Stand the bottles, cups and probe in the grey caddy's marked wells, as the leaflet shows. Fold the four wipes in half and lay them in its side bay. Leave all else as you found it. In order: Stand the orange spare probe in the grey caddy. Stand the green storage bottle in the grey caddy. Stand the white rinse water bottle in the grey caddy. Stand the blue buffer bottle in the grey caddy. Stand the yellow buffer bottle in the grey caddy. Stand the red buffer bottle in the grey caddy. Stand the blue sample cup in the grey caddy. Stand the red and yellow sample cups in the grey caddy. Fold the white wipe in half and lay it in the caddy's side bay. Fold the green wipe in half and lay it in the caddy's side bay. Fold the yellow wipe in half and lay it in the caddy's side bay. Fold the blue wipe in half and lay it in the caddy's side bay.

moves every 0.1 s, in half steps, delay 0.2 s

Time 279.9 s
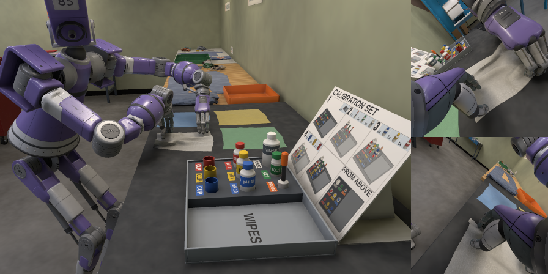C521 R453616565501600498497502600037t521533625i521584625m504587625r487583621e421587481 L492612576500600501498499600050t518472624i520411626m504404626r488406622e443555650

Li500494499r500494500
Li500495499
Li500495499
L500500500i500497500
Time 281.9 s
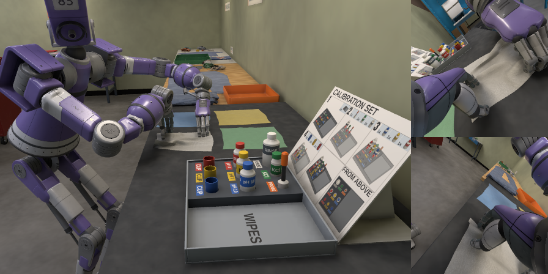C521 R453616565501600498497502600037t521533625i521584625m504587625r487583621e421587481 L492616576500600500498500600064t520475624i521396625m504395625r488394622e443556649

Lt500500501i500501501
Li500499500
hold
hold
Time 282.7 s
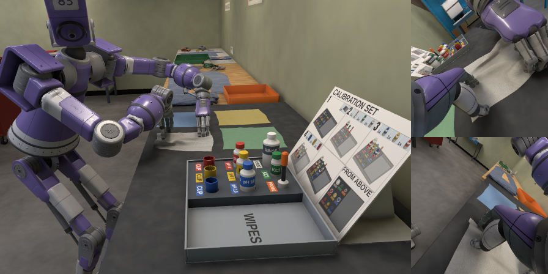C521 R453616565501600498497502600037t521533625i521584625m504587625r487583621e421587481 L493616575500600501498499600065t520475625i521394624m504396625r488396622e443556649

Lt501496500r500507499
Lr500505499
Li500495499r500504499
hold
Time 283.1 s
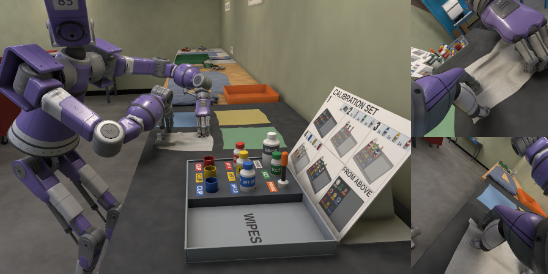C521 R453616565501600498497502600037t521533625i521584625m504587625r487583621e421587481 L493616575500600500498500600056t520477625i522401626m504411625r487411623e443556649

Li500497499
Li500503501
Li500504501
hold
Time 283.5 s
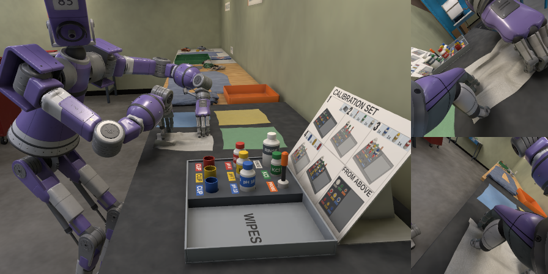C521 R453616565501600498497502600037t521533625i521584625m504587625r487583621e421587481 L493616575500600500498500600058t520478625i522397625m504412625r487415622e443556649

Li500501500
Li500502500
Li500503500
Li500504500
Li500505500
Rt494500499i500497500m500498500r500498500 Lt495500499i499498499m500502500r500502500
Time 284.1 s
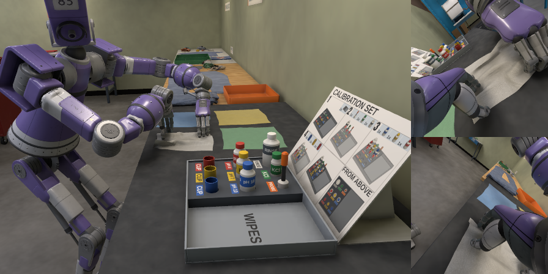C521 R453616565501600498497502600037t521533625i521584625m504587625r487583621e421587481 L493616575500600500498500600055t520478625i522403626m504412625r487415622e443556649

R500504497t494503499i500494500m500495500r500495500 L500506500t495497499i499501499m500505500r500505500
R500504500t495502500 Li500502499
R501504502i500495500r500495500 L500506497t498498500i500504500r500505500
R500504503t500501500i500495500m500495500r500495500 Li500505500m500505500r500505500
R501504502t500503500i500495500m500495500r500495500 L499504498t500499500i500505500m500505500r500505500
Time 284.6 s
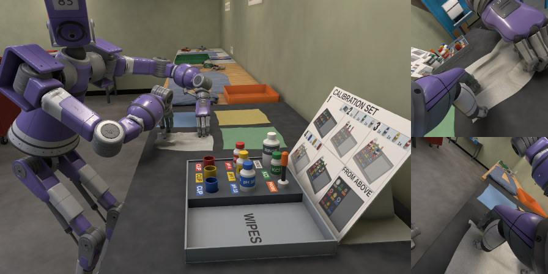C521 R453616565501600498497502600032t515535624i521578625m504585625r488579621e421587481 L493616575500600500498500600050t515475624i521408625m504413625r487420622e443556649

R501504502i500496500m500495500r500495500 L500506497t500498500i500505500r500506500
R501504502i500496500m500495500r500495500 L499506496i500505500m500505500r500506500
R500504503t500503500i500496500m500495500r500495500 L499506496t500497500i500505500m501505500r500506500
R500504503t500503500i500496500r500495500 L499506496i500505500r500506500
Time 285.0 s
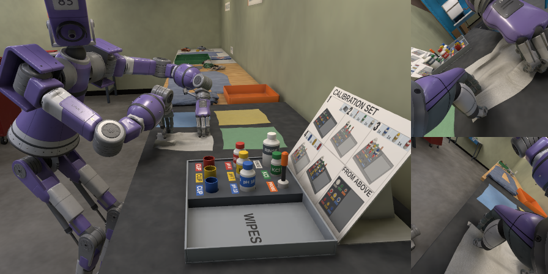C521 R453616566500600498497502600025t515537624i521574625m504582625r488573621e421587482 L493616574500600500498500600046t515476625i521413625m504416625r487426622e443556649

R501504502t500503500i500495500m500495500r500495500 L499506496t500495500i500505500m500505500r500506500
R501504502t500504500i500495500m500495500r500495500 L499506496i500505500m500505500r500506500
R501504502t500505500i500495500r500495500 L499506496t500494499i500505500m500505500r500506500
R501504502t500505500i500494500m500495500r500495500 L500506493t500492499i500505500m500505500r500506500
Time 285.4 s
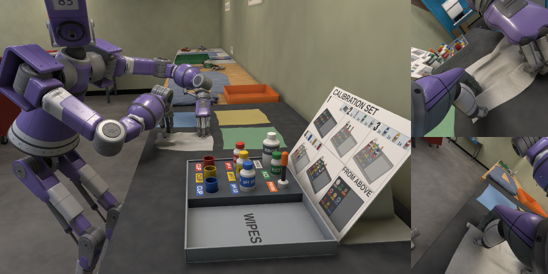C521 R453616567500600498497502600019t515540625i521571625m504578625r488567621e422587482 L493616574500600501498499600043t515477625i521419625m504418625r487433622e444556648

R501504502i500494500m500495500r500495500 L500506493i500505500m500505500r500506499
R501504502t500503499i500494499m500495500r500495500 L499506496i500505500m500505500r500506499
R501506502i500493499m500495500r500495500 L499506496t500495499i500505500m500505500r500506500
Ri500493499m500495500r500495500 Lt500495499i500505500m500505500r500505500
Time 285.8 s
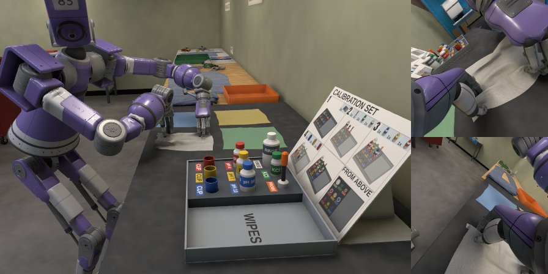C521 R453616568500600498497502600009t515545625i521567626m504571625r488560622e422586483 L493616572500600501498499600032t515472625i521426625m504425625r487441622e444556648

Rm500495500r500495500 Lt500495500i500505500m500505500r500505500
Ri500499499m500495500r500495500 Lt500497500i500505500m500505500r500506500
Rm500495500r500495500 Lt500497500i500506500m500505500r500505500
Rm500495500r500495500 Lt500496500i500506500m500505500r500504500
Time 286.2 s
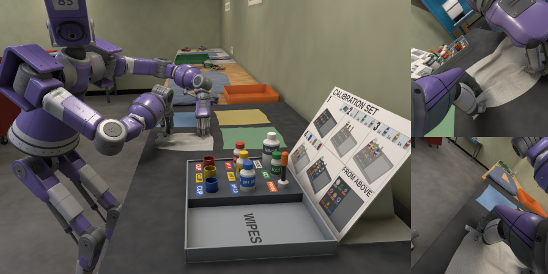C521 R453616569500600498497502600003t515547624i521563626m504565625r487554622e422586484 L493616572500600500498500600022t515467624i521429626m504432625r487448622e445556648

R500504497i499500500m500495500r500495500 Lt500496500i500502499m500505500
Rt500502498i499498499m501498499r500508500 Lt500496500m500505500
Rt502519491i499488497m501494497 Lt500495500m500505500
Rt505532480i499480492m501490495 Lt500495500i500501500m500505500
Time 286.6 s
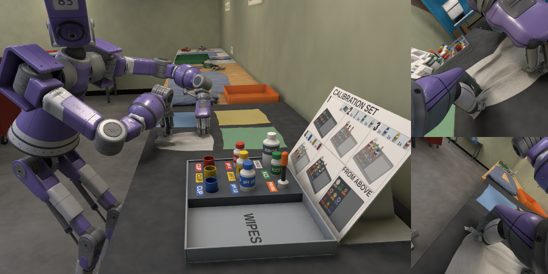C521 R453616569500600498497502600001t515547624i521564625m503562626r487548622e422586484 L493616572500600500498500600015t515463625i521430626m504438625r487452622e445556648

Rt505536477i499478491m500488495 Lt500495500m500505500
Lt500493499m500506499
Lt500493499m500501499
Rm501491496
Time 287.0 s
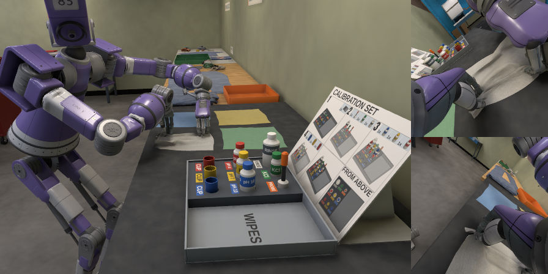C521 R453616568500600498497502600000t515549622i519562624m504560624r487558622e422586483 L493616572500600500498500600010t515460625i521430625m504440626r487453622e445556648

Lt500492497i500505499m500504498r500490500
Lt502478489i500514496m501509497
Lt504466479i499523493m501513495
Lt504466477i499521492m501514494
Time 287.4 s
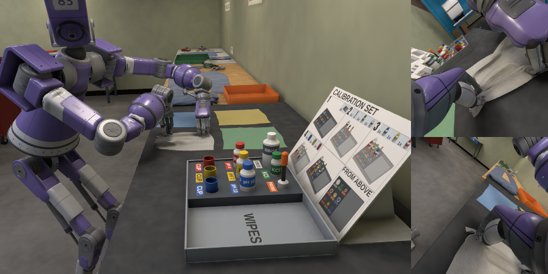C521 R453616568500600498497502600000t514550622i518562624m503560624r487558622e422586483 L493616572500600500498500600005t516455625i521430626m504440625r487451622e445556648

Lt504469479
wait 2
R502496499 L501500502m501514494
R503490498 L500492500
R502480496 L500484497
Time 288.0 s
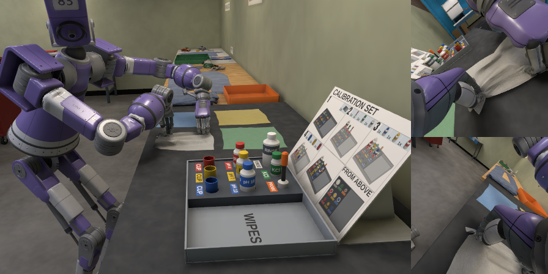C521 R453616568500600498497502600000t514550622i518562624m503560624r487558622e422586483 L492616572500600500498500600000t517448621i520435624m504442625r487443622e445556648

R501474494 L501476494
R499472496 L501472492
R499474496 L501472492
R501472494 L500472493
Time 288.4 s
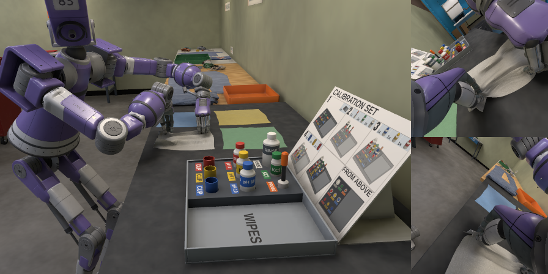C521 R453613567500600498497502600000t514550622i518562624m503559624r487558622e423585483 L493613571500600501498499600000t517448621i520435624m503443625r487443622e445556648

R501472494 L500472493
R501472494 L500472493
R499474496 L500474493
R499476496 L501478494
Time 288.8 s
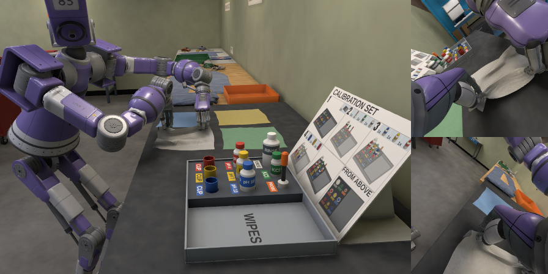C521 R454607566500600498497502600000t514550622i518562624m503559624r487558622e424583482 L493607570500600501498499600000t517448621i520435624m503443625r487443622e446554647

R500482497 L501482494
R500490497 L500488497
R502496499
R500498500 L500498500
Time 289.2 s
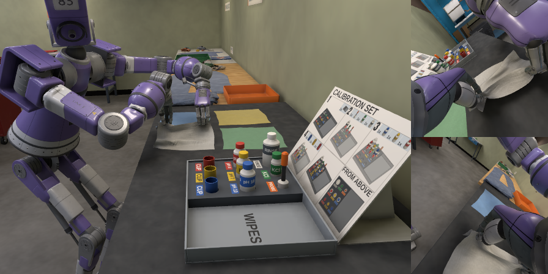C521 R453602565500600498497502600000t514550622i518562624m503559624r487558622e426580482 L493602568500600501498499600000t517448621i520435624m503443625r487443622e446553647

R500498500
hold
hold
hold
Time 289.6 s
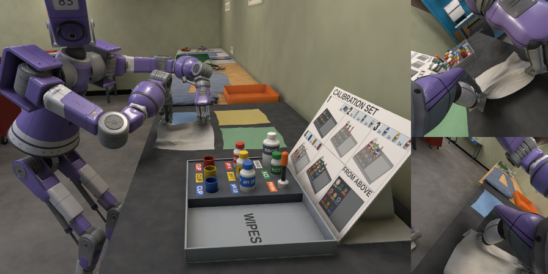C521 R453601565500600497497503600000t514550622i518562624m503559624r487558622e426580482 L493602568500600501498499600000t517448621i520435624m503443625r487443622e446553647

R499494496 L500492497
R500484493 L501482492
R501466484 L501466482
R501452477503500500500 L501454474500498500500
R501444472 L500446470e515476487
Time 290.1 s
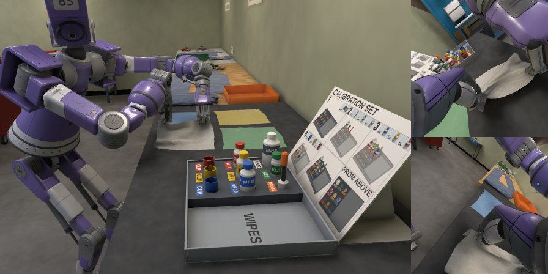C521 R453600565500600497497503600000t514550622i518562624m503559624r487558622e426579481 L493600568500600501498499600000t517448621i520435624m503443625r487443622e447552646

R501442472 L502442469e519476481
R500440470500498500500 L502440469
R500442470 L502442469500498500500
R501442467503498500500e505466476 L501440464
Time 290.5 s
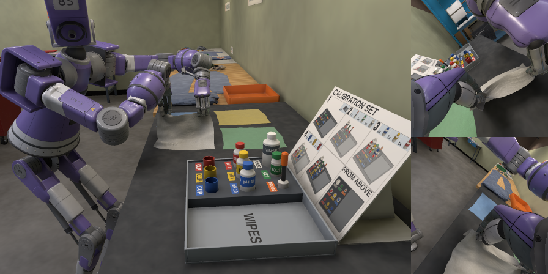C521 R454589559500600499497501600000t514550622i518562624m503559624r487558622e427575478 L493590562500600501497499600000t517448621i520435624m503443625r487443622e450548643

R500446463e501464472 L500444460499498498500
R501452457e499456461 L501450457
R501452454e496454458 L501452454
R502456449 L502456449
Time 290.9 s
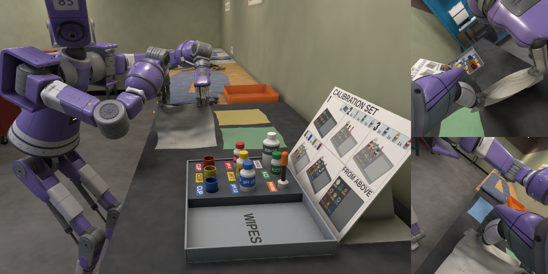C521 R454578553500600500496500600000t514550622i518562624m503559624r487558622e428568474 L493578555500600501496499600000t517448621i520435624m503443625r487443622e454545638

R502460446 L501458444
R502464446 L501464444
R503464443 L502464442
R502468446 L502468446
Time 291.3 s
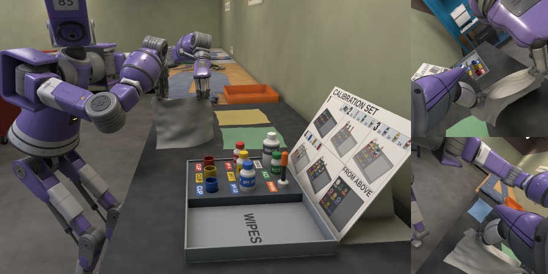C521 R454569543500600500496500600000t514550622i518562624m503559624r487558622e427561466 L494569545500600500496500600000t517448621i520435624m503443625r487443622e459541629

R502470449 L502468449e516478454
R501478464 L500476463e509480468
R502486479 L501486477
R500494490 L500494490
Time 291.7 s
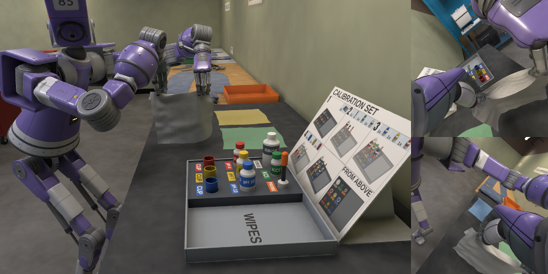C521 R455562532500600500496500600000t514550622i518562624m503559624r487558622e425557460 L494562533500600500496500600000t517448621i520435624m503443625r487443622e463537619

hold
L502498499
R500500500 L502500499
hold
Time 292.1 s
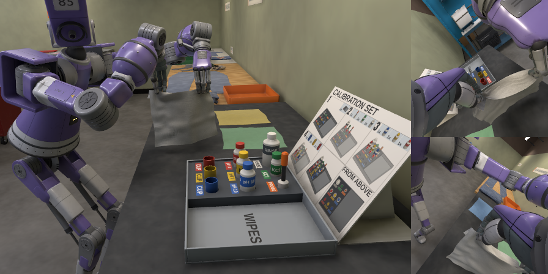C521 R455560528500600500496500600000t514550622i518562624m503559624r487558622e424556459 L494560530500600500496500600000t517448621i520435624m503443625r487443622e464535616

hold
hold
hold
hold
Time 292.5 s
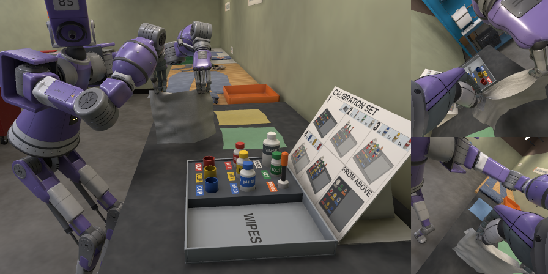C521 R455560528500600500496500600000t514550622i518562624m503559624r487558622e424556459 L494560530500600500496500600000t517448621i520435624m503443625r487443622e464536616

hold
hold
hold
hold
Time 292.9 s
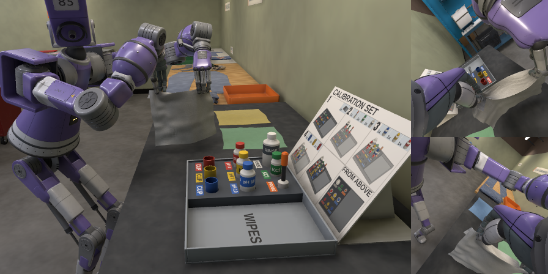C521 R455560528500600500496500600000t514550622i518562624m503559624r487558622e424556459 L494560530500600500496500600000t517448621i520435624m503443625r487443622e464536616

hold
hold
hold
hold
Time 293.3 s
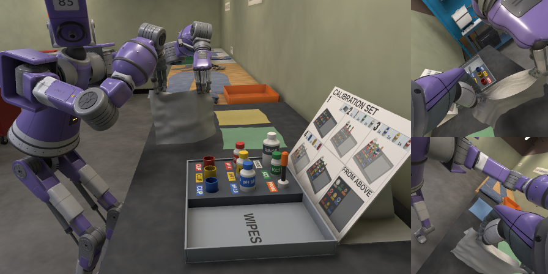C521 R455560528500600500496500600000t514550622i518562624m503559624r487558622e424556459 L494560530500600500496500600000t517448621i520435624m503443625r487443622e464536616

hold
hold
hold
hold
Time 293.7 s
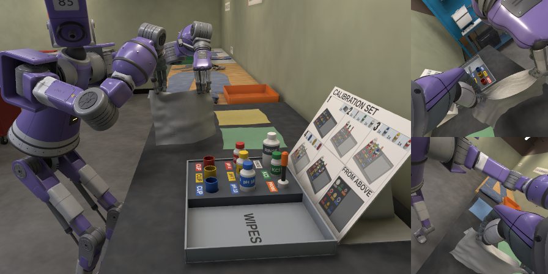C521 R455560528500600500496500600000t514550622i518562624m503559624r487558622e424556459 L494560530500600500496500600000t517448621i520435624m503443625r487443622e464536616

hold
R500500490 L501500492
R500500480 L501502482
R501502467 L501504467
R502506459 L501506457
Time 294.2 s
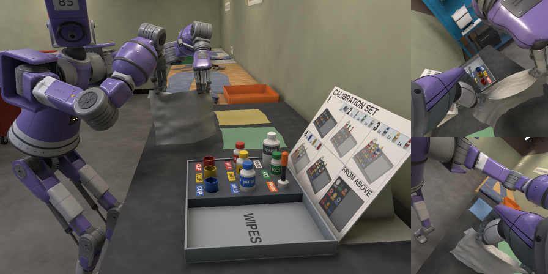C521 R455560528500600500496500600000t514550622i518562624m503559624r487558622e424556458 L494560530500600500496500600000t517448621i520435624m503443625r487443622e464536615

R502512459 L502510459
R501518467 L501518467
R500524497 L499526496
R499530526 L499532526
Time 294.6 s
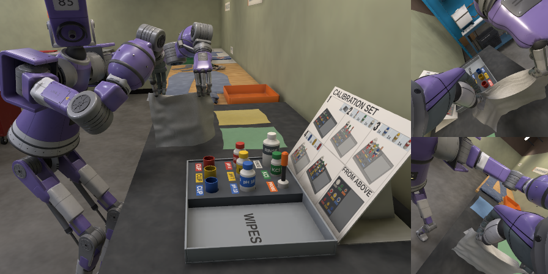C521 R455561520500600500496500600000t514550622i518562624m503559624r487558622e420558454 L495561522500600500496500600000t517448621i520435624m503443625r487443622e466536609

R498536541 L499536543
R498536544 L499534543e491516542
R498534541 L500534540e488514544
R498534541 L498534538
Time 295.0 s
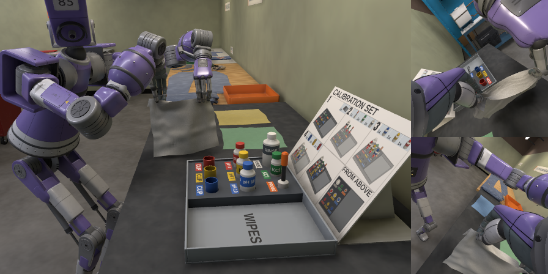C521 R455567523500600500496500600000t514550622i518562624m503559624r487558622e420561455 L495567525500600500496500600000t517448621i520435624m503443625r487443622e465539612

R500534540 L498536541
R498536541 L498536541
R498534538 L500534540
R498536538 L498536538
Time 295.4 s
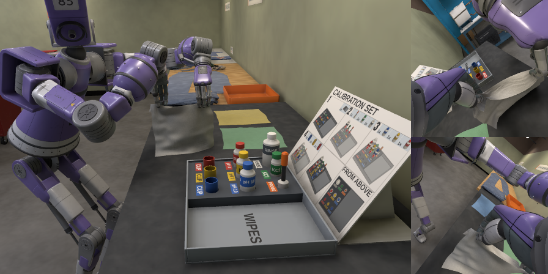C521 R454574532500600500496500600000t514550622i518562624m503559624r487558622e421565459 L494574533500600500496500600000t517448621i520435624m503443625r487443622e463543621

R498536538 L498536538
R497536540 L498536538
R498536541 L500536540
R498536538 L500536540
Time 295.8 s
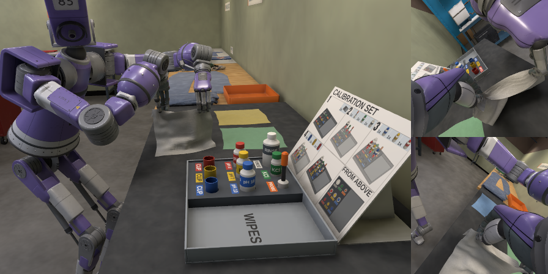C521 R454581539500600500496500600000t514550622i518562624m503559624r487558622e422569463 L494581541501600500496500600000t517448621i520435624m503443625r487443622e460546628

R498536538 L498536538
R498536538 L497538540
R500536540 L497536540
R498536538 L498536538e480504530
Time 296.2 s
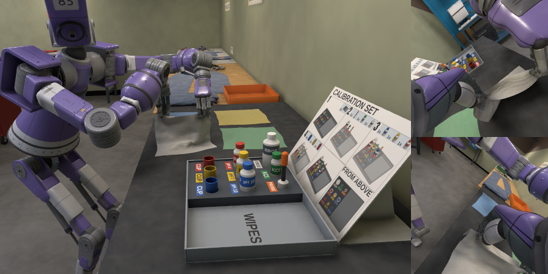C521 R454588547500600500496500600000t514550622i518562624m503559624r487558622e423574468 L494588548501600500496500600000t517448621i520435624m503443625r487443622e456550635

R498534538e504512522 L500534537
R499530536 L499530536
R499528536 L499530536
R498530534 L498530534
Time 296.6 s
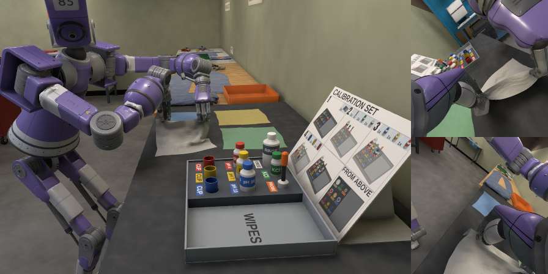C521 R453595555500600500496500600000t514550622i518562624m503559624r487558622e424577473 L493595556501600500496500600000t517448621i520435624m503443625r487443622e452551640

R499528533 L499528533
R499528533 L498528534
R499528533 L499528533
R498526534 L499526533
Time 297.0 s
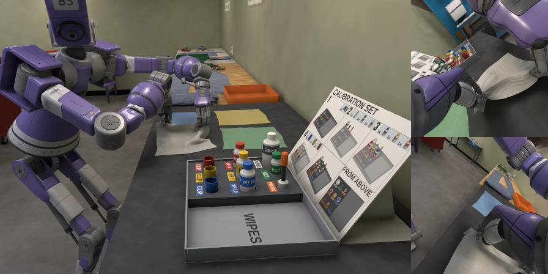C521 R453602563500600500496500600000t514550622i518562624m503559624r487558622e425579478 L493602564500600500496500600000t517448621i520435624m503443625r487443622e448553645

R498528534 L499526536
R499526533 L499526536
R500522530 L498524531
R499518528 L499520526
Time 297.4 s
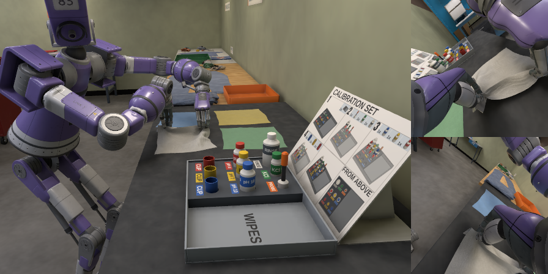C521 R453608570500600500496500600000t514550622i518562624m503559624r487558622e425582483 L493608571500600500496500600000t517448621i520435624m503443625r487443622e444554648

R498514524 L499516523
R498512521 L499512523
R500510520e506496511 L499510523
R501510522e510490510 L498510521
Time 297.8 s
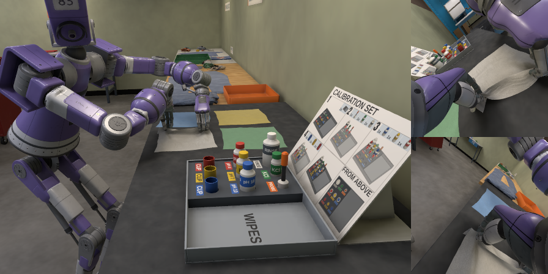C521 R453612575500600500496500600000t514550622i518562624m503559624r487558622e425583488 L492612577500600500496500600000t517448621i520435624m503443625r487443622e441554651

R501508519e510486507 L500508517
R498506514e508488504 L499506513
R499504508e507486500 L500504510
R501502504e508486497
